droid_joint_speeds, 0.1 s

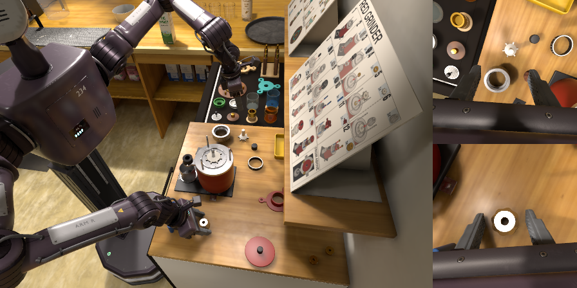R joints 93 38 -119 105 -32 -15 -75, 529 -53 16, 38 37 -85, 70 -71 0, 57. L joints 142 57 -141 105 -76 14 -21, 492 369 195, 15 8 -99, 50 -87 0, 67. Torso joints 774. Base. Camera 777 -353 856, -32 57 -76, 91 41 -7

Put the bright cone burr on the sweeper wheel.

[0.00, 0.00, 0.00, 0.00, 0.00, 0.00, 0.00, 0.84, 0.00, 0.00, 0.00, 0.00, 0.00, 0.00, 0.00, 0.39, 0.000, 0.000, 0.000, 0.00]
